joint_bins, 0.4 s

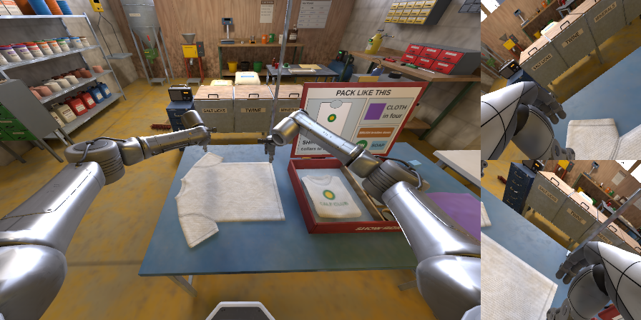R joints 58 40 -45 80 -138 73 -138, 745 -144 125, -1 -1 -100, 100 2 -1, 48, tips 13 19 134, 25 83 135, 6 83 136, -11 84 131. L joints 70 38 -76 70 50 -55 60, 845 183 112, -1 0 -100, -100 -2 1, 48, tips 13 -18 134, 25 -83 136, 6 -83 135, -11 -84 131. Torso joints 703. Base. Head 0 42. Camera 141 0 648, 74 0 -67, 0 -100 0

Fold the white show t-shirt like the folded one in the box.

126 107 124 77 121 93 110 118 128 128 128 128 128 128 128 128 128 128 128 128 124 101 122 71 137 156 106 120 128 128 128 128 128 128 128 128 128 128 128 128 129 128 128 128 128 128
